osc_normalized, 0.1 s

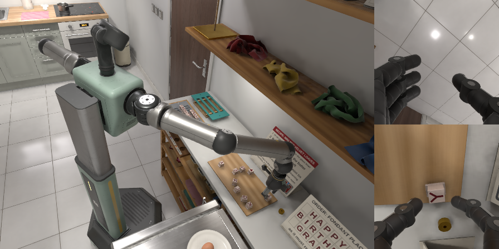R 349 -791 89, 7 -2 -100, 94 -32 7, 36, tips 0 -27 145, 23 102 129, 0 26 146, -23 103 129. L 250 698 -4, -1 0 -100, -19 98 1, 40, tips 0 29 145, 23 -28 147, 0 -28 147, -23 -28 147. Base. Camera -474 -857 1104, 60 45 -66, 64 -76 6

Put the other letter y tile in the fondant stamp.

[0.005, -0.002, -0.005, 0.000, 0.000, 0.000, 0.43, 0.000, 0.000, 0.000, 0.000, 0.000, 0.000, 0.000, 0.000, 0.000, 0.000, 0.000, 0.000, 0.000, 0.000, 0.000, 0.000, 0.000, 0.000, 0.37, 0.000, 0.000, 0.000, 0.000, 0.000, 0.000, 0.000, 0.000, 0.000, 0.000, 0.000, 0.000, 0.000, 0.000, 0.000]
